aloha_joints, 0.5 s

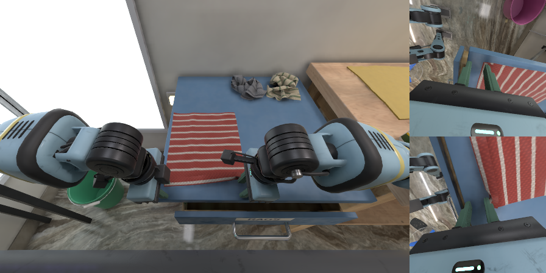R joints 96 41 -78 134 -110 90 -1, 367 -106 139, 6 17 -98, 100 0 6, 29. L joints 108 42 -89 134 74 -82 2, 363 110 143, 5 -17 -98, 100 1 5, 28. Torso joints 355. Base. Head 0 52. Camera 207 0 570, 62 0 -79, 0 -100 0
[1.878, 0.737, -1.549, 2.344, 1.299, -1.425, 0.041, 0.26, 1.680, 0.708, -1.355, 2.333, -1.917, 1.566, -0.012, 0.26, 0.355, 0.000, 0.000, 0.000, 0.000, 0.906]

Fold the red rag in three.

[1.907, 0.735, -1.505, 2.328, 1.420, -1.452, 0.024, 0.26, 1.714, 0.699, -1.310, 2.317, -1.796, 1.598, -0.012, 0.26, 0.355, 0.000, 0.000, 0.000, 0.000, 0.906]
